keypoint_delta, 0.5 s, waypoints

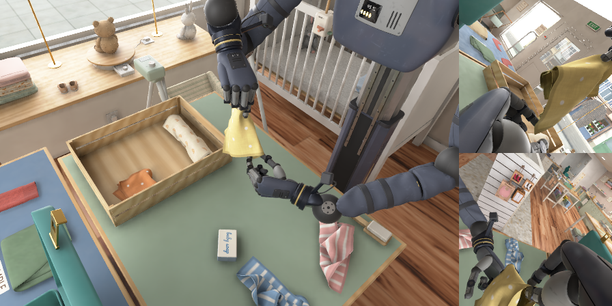R 49 466 577, 5 99 -13, 33 -14 -93, 0, tips 13 38 125, 17 51 126, 7 45 63, -10 43 56, -22 42 51. L 94 630 585, -37 -5 93, 93 2 37, 10, tips 15 -29 124, 15 -65 125, 6 -43 74, -10 -40 67, -22 -39 60. Base. Camera 1604, 2 72 69, 100 -3 0

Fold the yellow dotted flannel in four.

R500500500499500504502499495t504524491i505477490m500500500r500500500l500500500 L500491500505500501497500498t500500500i500500500m500500500r500500500l500500500 B500500500
